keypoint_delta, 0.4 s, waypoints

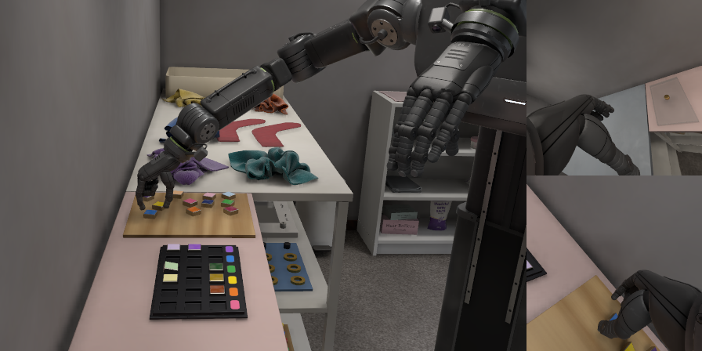R -215 467 1140, 0 100 0, -96 0 -29, 24, tips 13 14 105, 13 64 106, 6 37 62, -8 33 55, -18 33 50. L 178 159 559, 0 100 0, 75 0 66, 81, tips 13 10 103, 18 -89 104, 3 -90 105, -11 -90 102, -24 -88 86. Base. Camera 519, 2 32 95, 100 -5 0

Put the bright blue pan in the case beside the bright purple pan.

R486507531505501485493500517t500499500i500500500m500500499r500500499l500500499 L500500500 B500500500
